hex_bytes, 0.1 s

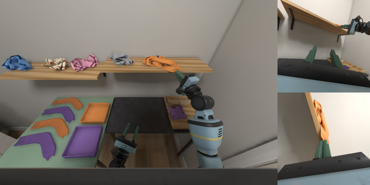R 224 278 475, -30 -17 94, 7 -99 -16, 2. L -33 502 264, 36 -37 86, 93 1 -38, 45. Base. Head 0 42. Camera 680, 0 67 74, 100 0 0

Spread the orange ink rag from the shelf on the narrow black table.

81E85B80A83180D807F8180080080080080080097B800800800800800
